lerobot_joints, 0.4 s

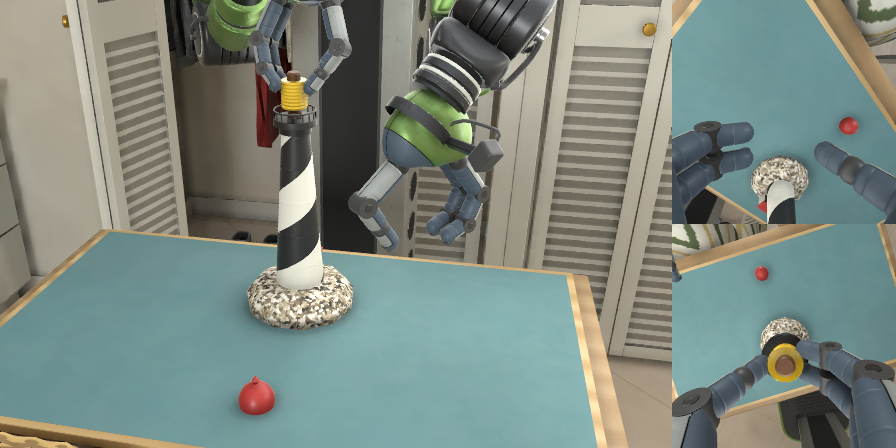R joints -40 19 118 16 -96 135, 482 110 306, 32 -5 -95, -9 -100 2, 22, tips 0 -20 145, 12 19 146, -12 19 146. L joints 14 17 97 34 -87 132, 606 284 185, 4 -4 -100, 76 -65 6, 46, tips 0 32 129, 12 -31 130, -12 -31 131. Torso joints 674. Base. Camera 1209 408 499, -85 -29 -43, -32 95 0
{"right_j1.pos": -39.9, "right_j2.pos": 18.6, "right_j3.pos": 117.5, "right_j4.pos": 15.9, "right_j5.pos": -96.0, "right_j6.pos": 135.3, "right_grip.pos": 17, "right_thumb_x.pos": 0.0, "right_thumb_y.pos": -20.1, "right_thumb_z.pos": 144.9, "right_index_x.pos": 11.5, "right_index_y.pos": 19.1, "right_index_z.pos": 146.3, "right_middle_x.pos": -11.5, "right_middle_y.pos": 18.8, "right_middle_z.pos": 146.0, "left_j1.pos": 14.3, "left_j2.pos": 17.4, "left_j3.pos": 97.5, "left_j4.pos": 34.2, "left_j5.pos": -86.8, "left_j6.pos": 132.2, "left_grip.pos": 37, "left_thumb_x.pos": 0.0, "left_thumb_y.pos": 32.3, "left_thumb_z.pos": 129.3, "left_index_x.pos": 11.5, "left_index_y.pos": -31.2, "left_index_z.pos": 130.5, "left_middle_x.pos": -11.5, "left_middle_y.pos": -31.1, "left_middle_z.pos": 130.6, "t1.pos": 674.2, "forward.pos": 0.0, "left.pos": 0.0, "turn_left.pos": 0.0}

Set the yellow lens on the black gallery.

{"right_j1.pos": -39.8, "right_j2.pos": 17.3, "right_j3.pos": 116.9, "right_j4.pos": 15.9, "right_j5.pos": -94.0, "right_j6.pos": 134.7, "right_grip.pos": 6, "right_thumb_x.pos": 0.0, "right_thumb_y.pos": -11.3, "right_thumb_z.pos": 142.1, "right_index_x.pos": 11.5, "right_index_y.pos": 11.3, "right_index_z.pos": 143.3, "right_middle_x.pos": -11.5, "right_middle_y.pos": 11.1, "right_middle_z.pos": 143.3, "left_j1.pos": 14.3, "left_j2.pos": 17.4, "left_j3.pos": 97.5, "left_j4.pos": 34.2, "left_j5.pos": -86.8, "left_j6.pos": 132.2, "left_grip.pos": 37, "left_thumb_x.pos": 0.0, "left_thumb_y.pos": 32.7, "left_thumb_z.pos": 129.1, "left_index_x.pos": 11.5, "left_index_y.pos": -31.3, "left_index_z.pos": 130.3, "left_middle_x.pos": -11.5, "left_middle_y.pos": -30.6, "left_middle_z.pos": 130.9, "t1.pos": 674.2, "forward.pos": 0.1, "left.pos": 0.0, "turn_left.pos": 0.0}
